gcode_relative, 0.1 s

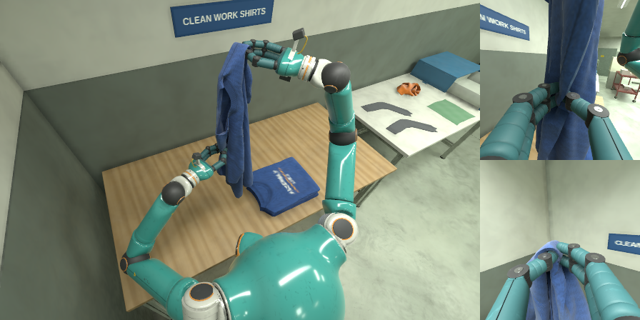R 444 -90 832, 75 66 9, 66 -75 1, 0, tips 0 -9 146, 12 3 147, -12 4 148. L 439 -9 488, 41 -91 3, -91 -41 1, 0, tips 0 7 147, 12 -5 147, -12 -5 148. Base. Camera -76 219 1099, 56 -33 -76, -47 -88 4

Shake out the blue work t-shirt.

G4 P0
